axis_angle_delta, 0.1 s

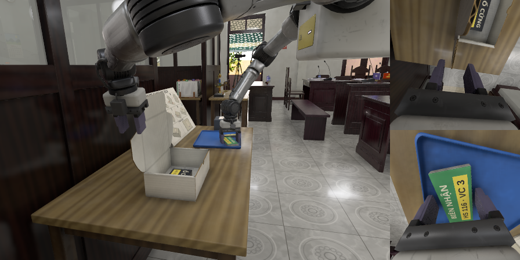R 332 -440 799, 0 0 -100, 92 40 0, 75. L 540 186 1019, 0 -26 -97, -100 0 0, 40. Base. Camera 225 758 1172, 23 -94 -26, -97 -23 -3

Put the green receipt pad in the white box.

right position: 0.1 0.0 0.0; rotation: -0.29 -0.89 -0.36 0.1; gripper: 5.2
left position: 0.0 0.0 0.0
base: 0.0 0.0 0.0
